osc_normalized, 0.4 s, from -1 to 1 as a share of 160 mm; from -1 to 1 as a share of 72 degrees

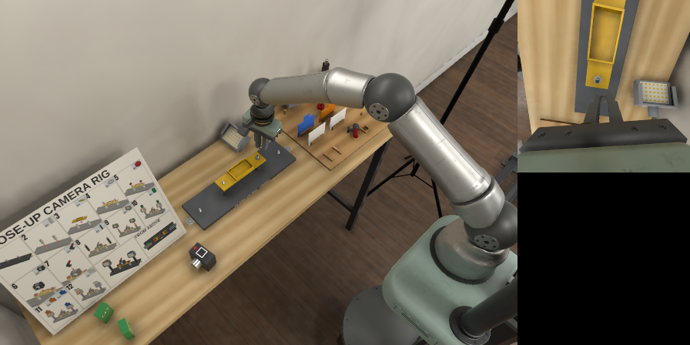R 660 135 93, 0 0 -100, 97 26 0, 14. Base. Camera 85 679 1060, 42 -39 -82, -67 -74 1

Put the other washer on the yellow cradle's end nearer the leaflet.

[-0.032, 0.281, 0.396, 0.005, 0.002, -0.144, 0.88, 0.000, 0.000, 0.000]
